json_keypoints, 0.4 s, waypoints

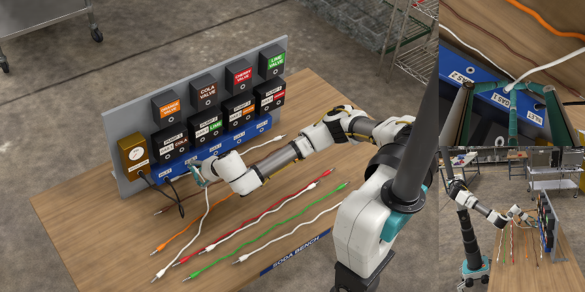R 686 -90 68, 66 -13 -74, 18 98 -1, 13, tips 0 -17 198, 6 8 197, -7 8 198. Base. Camera -215 737 1492, 47 -50 -73, -73 -68 -1
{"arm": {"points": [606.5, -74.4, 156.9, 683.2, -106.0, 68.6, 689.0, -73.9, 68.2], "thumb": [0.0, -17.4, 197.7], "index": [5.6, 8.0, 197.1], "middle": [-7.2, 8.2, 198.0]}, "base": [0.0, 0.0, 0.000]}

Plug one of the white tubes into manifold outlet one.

{"arm": {"points": [564.1, -65.4, 111.8, 670.7, -99.2, 67.0, 675.0, -79.7, 67.0], "thumb": [0.0, -13.8, 197.7], "index": [4.7, 5.3, 196.3], "middle": [-3.3, 3.4, 196.1]}, "base": [-0.2, 0.0, 0.000]}
